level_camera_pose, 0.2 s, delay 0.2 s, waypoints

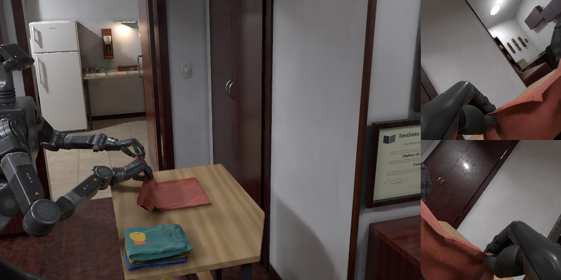R -280 677 1695, 50 70 51, 55 -71 45, 0, tips 15 41 124, 21 52 126, 4 48 126, -12 46 122, -28 48 109. L -344 679 1938, 68 71 -20, -70 71 12, 0, tips 12 -44 124, 21 -52 126, 2 -52 126, -13 -47 122, -28 -49 109. Base. Camera 834, -1 30 96, 100 3 0
R430669674550570551555429545000t500500500i500500500m500500500r500500500l500500500 L414670735568571480430571512000t500500500i500500500m500500500r500500500l500500500 B500500500

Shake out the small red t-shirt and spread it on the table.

R424674672554573542548432556000t505538477i498476488m500487493 L408675733568573490431568526001t509461476i497525488m502513493l500499500
